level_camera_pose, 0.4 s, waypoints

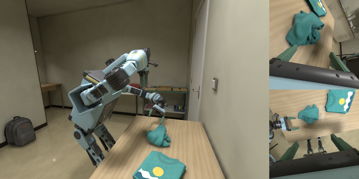R 63 144 868, 0 100 0, -31 0 -95, 110. L 168 475 1013, -42 55 -72, -83 -55 7, 110. Base. Camera 1346, 0 20 98, 100 2 0
R516536467500600500469500405110 L542619503458555428417445507110 B500500500

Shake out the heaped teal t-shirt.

L542619498459577451409461514110
